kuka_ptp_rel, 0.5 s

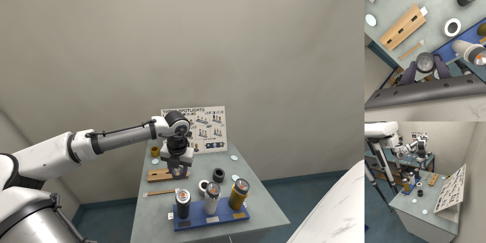R joints -38 108 72 131 -114 -91 -51, 527 -180 1071, 2 0 -100, -70 -72 -1, 47. Torso joints 671. Base. Camera 248 -44 1486, 75 -42 -51, -49 -87 0

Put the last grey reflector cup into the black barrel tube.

PTP_REL {A1 -1.72, A2 -0.13, A3 -6.74, A4 9.95, A5 -4.98, A6 0.37, A7 -9.26}
GRIP(36.7)
